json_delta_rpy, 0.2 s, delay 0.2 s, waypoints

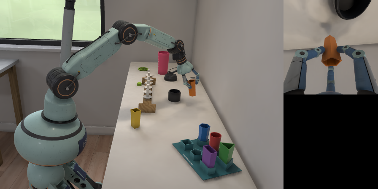R 621 371 129, 46 6 -89, 46 84 29, 37, tips 0 -26 146, 23 13 146, -23 13 146. Base. Camera 347 -1156 673, -1 93 -38, 100 3 3

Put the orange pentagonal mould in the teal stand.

{"arm": {"position": {"x": -7.9, "y": -89.4, "z": 15.1}, "rotation": {"roll": 0.2, "pitch": -0.5, "yaw": 0.4}, "grip": 0.16, "thumb": {"thumb_x": 0.0, "thumb_y": 11.4, "thumb_z": -4.1}, "index": {"index_x": -15.6, "index_y": -8.1, "index_z": -6.8}, "middle": {"middle_x": 14.8, "middle_y": -8.3, "middle_z": -6.5}}, "base": {"forward": 0.1, "left": -0.4, "turn_left": 0.0}}
